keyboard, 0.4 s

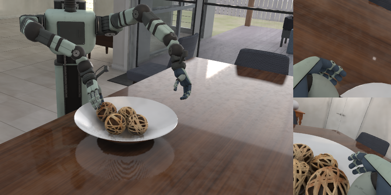R -156 557 1293, 54 81 -21, -7 -21 -98, 81, tips -1 -12 100, 18 107 92, 3 98 98, -13 95 99. L 173 499 1313, -34 54 -77, -76 -64 -12, 45, tips 13 -11 104, 17 -68 105, 3 -68 105, -11 -69 102. Camera 669, 2 37 93, 100 -5 0

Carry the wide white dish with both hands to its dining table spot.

R> a20 r52 w8 thumb 8 -6 -2 middle 0 3 -1 ring 1 7 -5
